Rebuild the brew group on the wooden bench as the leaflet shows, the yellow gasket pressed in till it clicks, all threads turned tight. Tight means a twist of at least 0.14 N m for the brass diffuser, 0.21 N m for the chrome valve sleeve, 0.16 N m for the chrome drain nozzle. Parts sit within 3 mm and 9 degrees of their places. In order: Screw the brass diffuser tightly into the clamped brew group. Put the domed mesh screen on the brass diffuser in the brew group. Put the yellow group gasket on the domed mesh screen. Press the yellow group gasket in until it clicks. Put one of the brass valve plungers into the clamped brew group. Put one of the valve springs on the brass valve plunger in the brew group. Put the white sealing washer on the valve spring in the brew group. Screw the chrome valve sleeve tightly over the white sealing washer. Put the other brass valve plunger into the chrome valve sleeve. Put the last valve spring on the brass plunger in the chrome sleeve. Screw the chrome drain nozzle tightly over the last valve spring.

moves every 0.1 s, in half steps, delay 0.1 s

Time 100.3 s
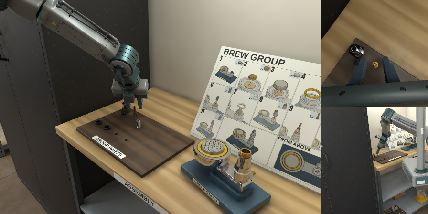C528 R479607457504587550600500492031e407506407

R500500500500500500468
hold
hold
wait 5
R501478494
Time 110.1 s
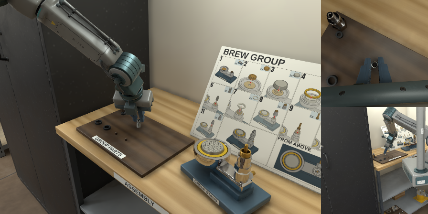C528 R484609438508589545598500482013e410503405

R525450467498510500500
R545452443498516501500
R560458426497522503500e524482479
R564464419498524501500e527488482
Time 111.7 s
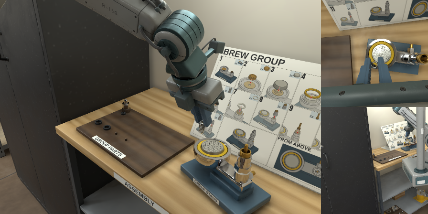C528 R530578380531590530571500429013e434494388

R556470427503520497500e542508472
R549476436503518497500
R537490454502514499500
R526500470500510498500
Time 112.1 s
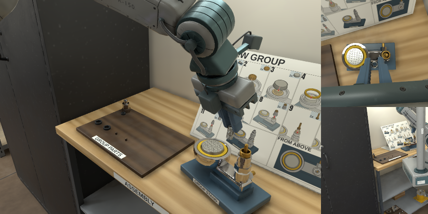C528 R542572365536589526559500419013e442496381

R514504485
hold
hold
hold
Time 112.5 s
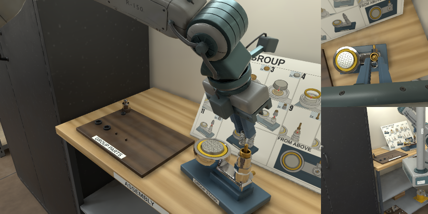C528 R546572361538589525555500416013e445497380

R510502509
R521502514
R519502513
R513504507
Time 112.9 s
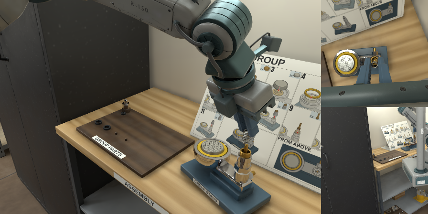C528 R549572363538589525555500417013e446498380

R505506503
R502510500
R500516500
R498522500
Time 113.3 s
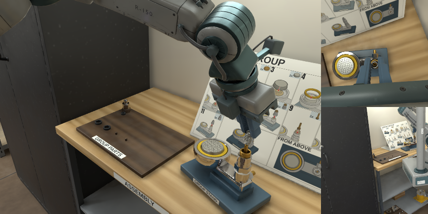C528 R550574363538589525555500417013e448500380

R499526498e506514508
R500526498
R500526500
R500524500
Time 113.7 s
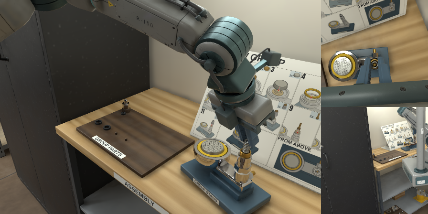C528 R550579363538589525555500417013e449502381

R500516500
hold
hold
hold
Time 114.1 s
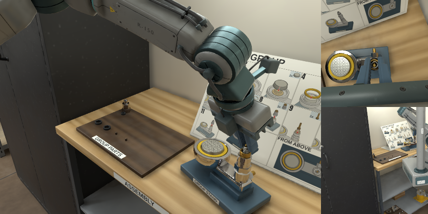C528 R550582363538589525555500417013e450503381

R500500500500500500512
hold
hold
hold
R500492502
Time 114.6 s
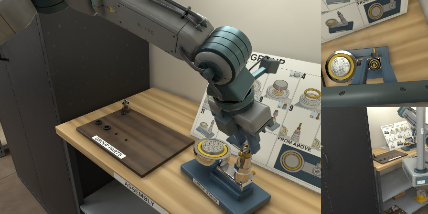C528 R550582363538589525555500417025e450503381

R497472503498498500500
R488456514494488499500
R467460541483462496500e462478519
R448478567471438493519e446482536
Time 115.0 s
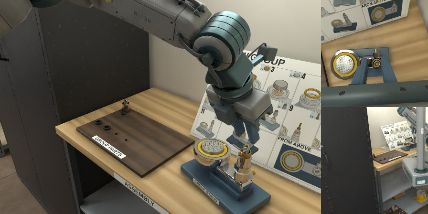C528 R548576365538589525561496420025e447501381

R437500585465426491500e438486542
R432516588465420491500e438488540
R431524586465416491500e441492537
R433524586467416492500e444494533
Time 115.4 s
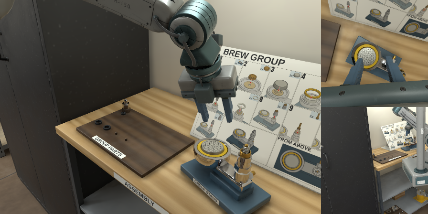C528 R534576383531593521592476468044e435497389

R430522588468416494500e447498530
R432522588470416497500e450498527
R432524588472416497500e453500523
R432524588474414497500e455502522
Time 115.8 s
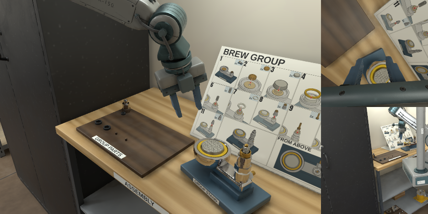C528 R520581402524596516590472533044e423496395

R432522588476414498500e458504520
R432522588476414498500e463504517
R433522586478412498500e467506516
R433522586479412501500e473510516
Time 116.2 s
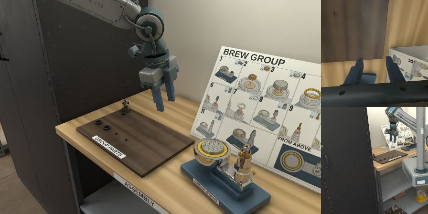C528 R505586420518598511551481584044e415497400

R431524586481414503500e478512515
R430524588483412504500e482514514
R432522588484412504500e486518515
R432522588486412505500e490522516
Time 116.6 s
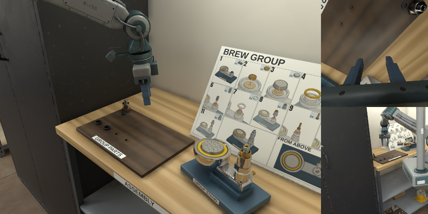C528 R490591439510599506488495599044e409499403

R432522588488412507500e496526517
R436522583490414508500e500528516
R442524574492424506500e504530516
R451526562494438507500e505532514
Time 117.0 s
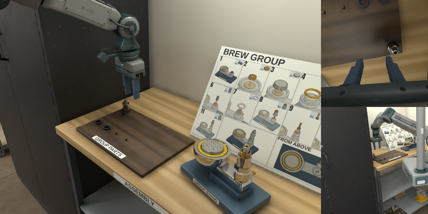C528 R476596457503600502432501573044e408505407

R466528543497456505500e505530514
R481526524499474504500
R491516510500488502500
hold
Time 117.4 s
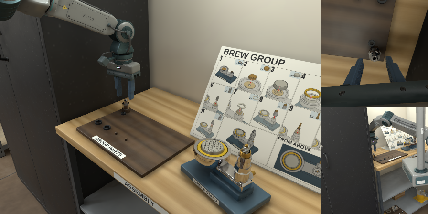C528 R470602465500600500414500551044e409511410

hold
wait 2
R500512498
R500524498
R500530498
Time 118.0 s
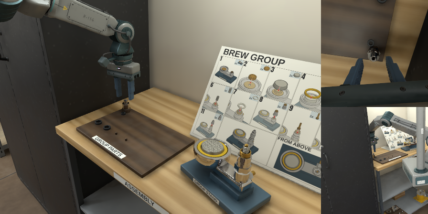C528 R469602465500600500413500550044e409512410

R502528499
R503528497
R500526498
R500516498
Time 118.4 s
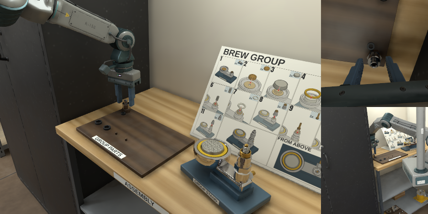C528 R470609465500600500413500550044e410515411

R500504500
hold
hold
R500500500500500500460
R500498500500500500460
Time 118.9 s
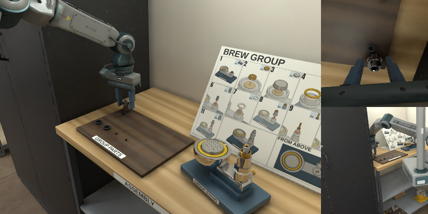C528 R470611465500600500413500550044e410516411

R500498500500500500460
R500500500500500500490
R500500498502500500490
R500498498502500500490
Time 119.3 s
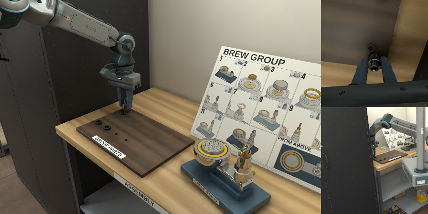C528 R470611465500600500413500550025e410516411

hold
R500500500
hold
R500496498
R503478495500498500500
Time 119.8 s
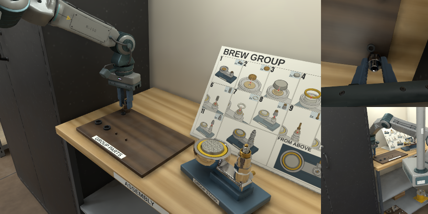C528 R470611465500600500413499550025e411515411

R509458488500494500500
R526452461500480500500
R545456435500466500500e517454473
R558464420500458500500
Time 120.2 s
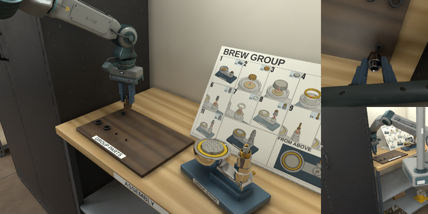C528 R473603460500600500409500541025e411510408

R561468414498456500500
R561472414498454500500
R563472413500454500500
R561472412500454502500e542468457
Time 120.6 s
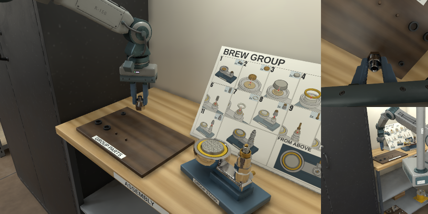C528 R487597442500600500400500509025e418500401

R563470413500454502500
R563472415500454500500
R561472414500454500500
R561472412500454500500
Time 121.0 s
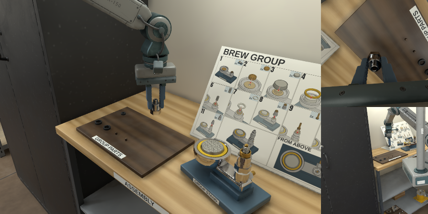C528 R500591423500600500403500476025e428493391

R563470415500454500500e540484455
R563472415500454500500e538488456
R561472414500454500500e539490452
R561472412500456500500e542492449
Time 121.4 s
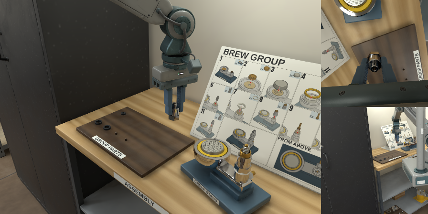C528 R514585405500600500417500445025e437490380

R561472412500454500500e542494449
R563470415500454500500e542498449
R563472415500454500500e542504449
R561472414500454500500e542506449
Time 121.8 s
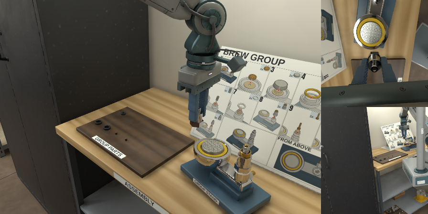C528 R527579387500600500440500420025e446488369

R560472416500454500500e542510449
R557476422500458500500e539514452
R551482430500464500500e536518457
R538494448500472500500e528516470
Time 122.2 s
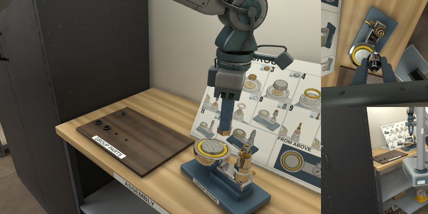C528 R539573369500600500468500405025e455491359

R525504467500482500500
R510506486500492500500
R503502495
hold
